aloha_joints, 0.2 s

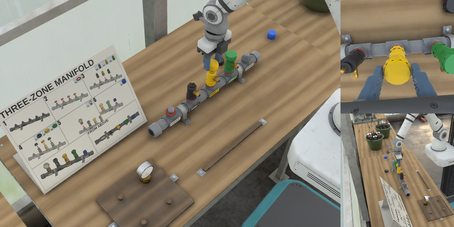R joints -9 31 113 0 36 15, 541 79 170, 0 0 -100, -10 -100 0, 43. Torso joints 590. Base. Camera -47 947 1228, 41 -46 -79, -75 -67 0
[-0.163, 0.546, 1.966, 0.001, 0.634, 0.261, 0.39, 0.590, 0.000, 0.000, 0.000]

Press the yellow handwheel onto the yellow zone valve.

[-0.162, 0.552, 1.969, 0.000, 0.626, 0.260, 0.29, 0.590, 0.000, 0.000, 0.000]
